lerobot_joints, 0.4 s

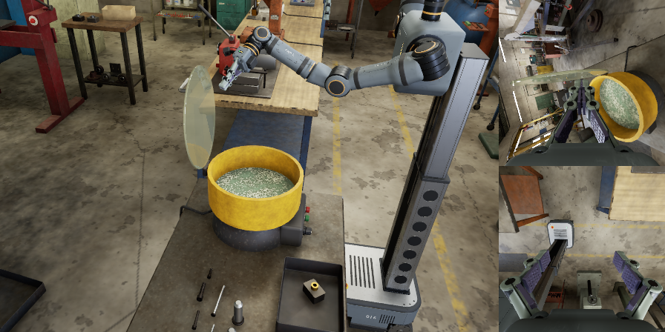R joints 5 146 109 146 -79 11, 401 -340 553, 0 0 -100, 0 -100 0, 106. L joints 59 -16 57 -62 -88 -28, 727 243 443, 42 74 -53, -20 -49 -85, 0. Torso joints 931. Camera 437 1522 997, 12 -82 -56, -99 -17 3
{"right_j1.pos": 4.9, "right_j2.pos": 146.4, "right_j3.pos": 109.5, "right_j4.pos": 145.7, "right_j5.pos": -78.6, "right_j6.pos": 10.8, "right_grip.pos": 100, "left_j1.pos": 58.6, "left_j2.pos": -16.3, "left_j3.pos": 56.7, "left_j4.pos": -62.4, "left_j5.pos": -88.3, "left_j6.pos": -28.4, "left_grip.pos": 0, "t1.pos": 930.9}

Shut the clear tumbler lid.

{"right_j1.pos": 4.9, "right_j2.pos": 146.6, "right_j3.pos": 109.6, "right_j4.pos": 146.0, "right_j5.pos": -78.5, "right_j6.pos": 10.8, "right_grip.pos": 100, "left_j1.pos": 67.7, "left_j2.pos": -13.9, "left_j3.pos": 24.8, "left_j4.pos": -69.0, "left_j5.pos": -69.7, "left_j6.pos": -19.6, "left_grip.pos": 0, "t1.pos": 930.9}
